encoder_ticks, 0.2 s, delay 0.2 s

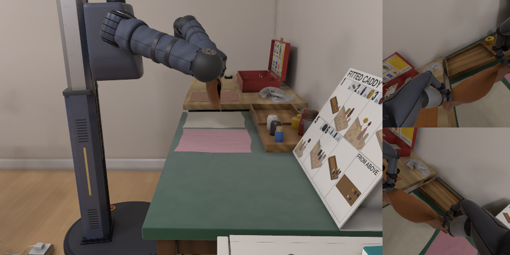R joints 66 38 -64 140 47 -105 86, 410 -86 950, -1 12 -99, 100 0 -1, 0, tips 18 51 122, 18 64 124, 6 45 62, -10 43 56, -22 42 51. L joints 63 38 -61 140 44 -106 84, 416 91 952, 2 -12 -99, -100 -1 -2, 0, tips 13 -44 125, 22 -47 124, 6 -56 127, -10 -43 56, -22 -42 51. Torso joints 637. Base. Camera 157 -1380 1150, 11 95 -29, 99 -13 -3
2798,2483,1319,3639,2582,855,3031,0,18,51,122,18,64,124,6,45,62,-10,43,56,-22,42,51,2761,2481,1355,3642,2549,839,3003,0,13,-44,125,22,-47,124,6,-56,127,-10,-43,56,-22,-42,51,637,0,0,2048

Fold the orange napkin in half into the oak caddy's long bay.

2798,2481,1318,3639,2582,853,3032,0,19,69,111,20,43,116,6,46,62,-10,44,56,-21,41,52,2761,2482,1355,3643,2549,839,3003,0,18,-69,115,20,-37,120,5,-42,120,-10,-43,56,-21,-41,51,637,0,0,1953
